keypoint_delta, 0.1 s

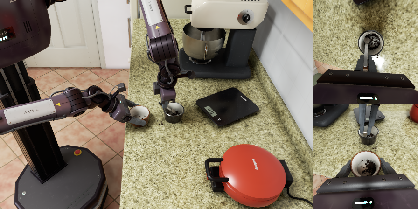R -54 727 729, 75 62 23, 30 0 -96, 83. L 43 684 751, -3 98 20, 16 20 -97, 11. Camera 762, 1 68 74, 100 -2 0

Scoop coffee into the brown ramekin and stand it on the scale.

R500500500504499488496499513 L495502501506496518515500497
